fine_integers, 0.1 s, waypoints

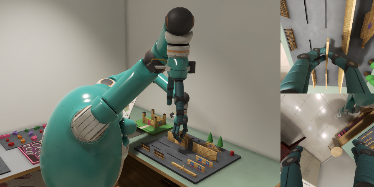R 307 -437 525, 0 0 -100, 0 100 0, 126, tips 0 -75 146, 12 74 147, -12 74 147. L 437 288 92, -3 -3 -100, 81 59 -4, 0, tips 0 9 145, 12 -8 146, -12 -9 146. Base. Camera 200 -1184 789, 1 96 -28, 100 -1 0
30705,-43697,52479,11,31385,23,12610,0,-7489,14559,1151,7362,14674,-1152,7362,14674,43701,28848,9208,-14137,-27881,644,18,0,868,14496,1152,-849,14625,-1151,-871,14618,0,0,0

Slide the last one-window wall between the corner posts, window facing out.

30736,-43582,52509,2,31413,-3,12610,0,-7487,14559,1152,7360,14675,-1151,7360,14675,38006,37772,12292,-18497,-25193,445,65,0,-312,13920,1151,35,14283,-1152,-62,14219,-17,-11,6
